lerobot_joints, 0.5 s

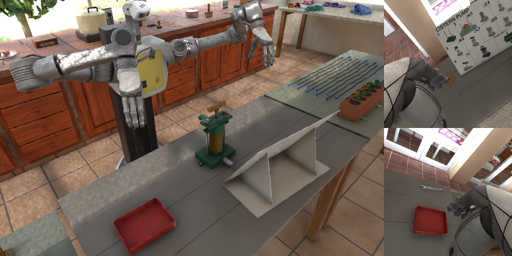R joints 96 78 -65 123 79 -100 92, 600 -295 322, 0 0 -100, 87 -49 0, 104, tips 9 -10 133, 25 112 135, 7 113 135, -11 113 131. L joints 46 88 -7 122 93 -89 44, 539 391 316, -4 -10 -99, -100 9 3, 104, tips 9 10 133, 25 -112 135, 6 -113 135, -11 -113 131. Torso joints 596. Base. Camera 1288 -611 765, -65 51 -57, 63 78 -3
{"right_j1.pos": 96.0, "right_j2.pos": 77.9, "right_j3.pos": -65.5, "right_j4.pos": 122.9, "right_j5.pos": 79.2, "right_j6.pos": -100.1, "right_j7.pos": 92.0, "right_grip.pos": 100, "right_thumb_x.pos": 8.8, "right_thumb_y.pos": -10.0, "right_thumb_z.pos": 133.1, "right_index_x.pos": 24.9, "right_index_y.pos": 112.2, "right_index_z.pos": 134.9, "right_middle_x.pos": 6.5, "right_middle_y.pos": 112.7, "right_middle_z.pos": 135.3, "right_ring_x.pos": -11.4, "right_ring_y.pos": 113.1, "right_ring_z.pos": 131.3, "left_j1.pos": 46.4, "left_j2.pos": 88.0, "left_j3.pos": -7.2, "left_j4.pos": 121.6, "left_j5.pos": 92.9, "left_j6.pos": -89.4, "left_j7.pos": 44.2, "left_grip.pos": 100, "left_thumb_x.pos": 8.8, "left_thumb_y.pos": 9.9, "left_thumb_z.pos": 133.1, "left_index_x.pos": 24.9, "left_index_y.pos": -112.5, "left_index_z.pos": 134.8, "left_middle_x.pos": 6.5, "left_middle_y.pos": -112.6, "left_middle_z.pos": 135.3, "left_ring_x.pos": -11.4, "left_ring_y.pos": -113.3, "left_ring_z.pos": 131.3, "t1.pos": 595.6, "forward.pos": 0.0, "left.pos": 0.0, "turn_left.pos": 0.0}

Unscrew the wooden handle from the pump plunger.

{"right_j1.pos": 95.9, "right_j2.pos": 78.0, "right_j3.pos": -65.4, "right_j4.pos": 123.0, "right_j5.pos": 79.2, "right_j6.pos": -100.0, "right_j7.pos": 92.1, "right_grip.pos": 100, "right_thumb_x.pos": 8.8, "right_thumb_y.pos": -9.9, "right_thumb_z.pos": 133.1, "right_index_x.pos": 24.9, "right_index_y.pos": 112.2, "right_index_z.pos": 134.9, "right_middle_x.pos": 6.5, "right_middle_y.pos": 112.7, "right_middle_z.pos": 135.4, "right_ring_x.pos": -11.4, "right_ring_y.pos": 113.0, "right_ring_z.pos": 131.4, "left_j1.pos": 71.0, "left_j2.pos": 87.9, "left_j3.pos": -37.3, "left_j4.pos": 122.6, "left_j5.pos": 89.8, "left_j6.pos": -82.7, "left_j7.pos": 51.9, "left_grip.pos": 100, "left_thumb_x.pos": 8.8, "left_thumb_y.pos": 9.9, "left_thumb_z.pos": 133.1, "left_index_x.pos": 24.9, "left_index_y.pos": -112.5, "left_index_z.pos": 134.8, "left_middle_x.pos": 6.5, "left_middle_y.pos": -112.6, "left_middle_z.pos": 135.3, "left_ring_x.pos": -11.4, "left_ring_y.pos": -113.3, "left_ring_z.pos": 131.3, "t1.pos": 596.7, "forward.pos": 0.0, "left.pos": -0.1, "turn_left.pos": 0.0}
